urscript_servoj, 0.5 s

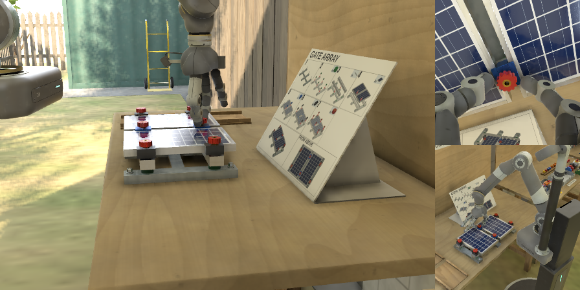R joints -14 28 14 116 -22 44 -52, 493 214 102, 0 0 -100, 24 97 0, 36, tips 0 -31 176, 30 121 160, 0 28 178, -30 124 157. Torso joints 803. Base. Camera 555 -1069 348, -2 97 -25, 100 1 -1
servoj([-0.2436, 0.4811, 0.2522, 2.0173, -0.3879, 0.7661, -0.9074])
rq_move(195)
set_thumb([0.000, -0.031, 0.176])
set_index([0.030, 0.121, 0.160])
set_middle([0.000, 0.028, 0.178])
set_ring([-0.030, 0.124, 0.157])
set_torso([0.803])
set_base([0.000, 0.000, 0.0000])

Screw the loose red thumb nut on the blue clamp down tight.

servoj([-0.0372, 0.5238, 0.5011, 2.0130, -0.5992, 0.8128, -1.8685])
rq_move(196)
set_thumb([0.000, -0.030, 0.176])
set_index([0.030, 0.125, 0.156])
